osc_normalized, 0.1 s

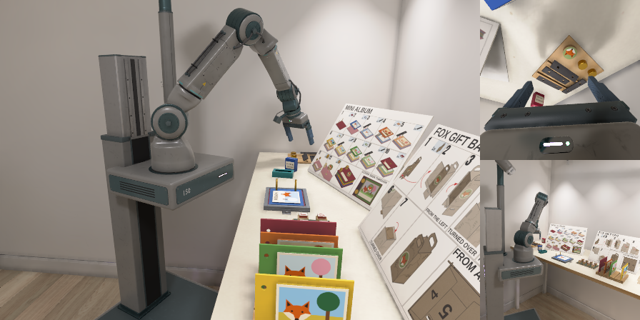R 319 519 101, 16 36 -92, -94 35 -3, 107. Base. Camera 791 -773 370, -50 83 -26, 86 52 0

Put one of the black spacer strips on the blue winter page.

[-0.007, 0.128, -0.038, -0.095, 0.021, 0.190, -0.95, 0.000, 0.000, 0.000]
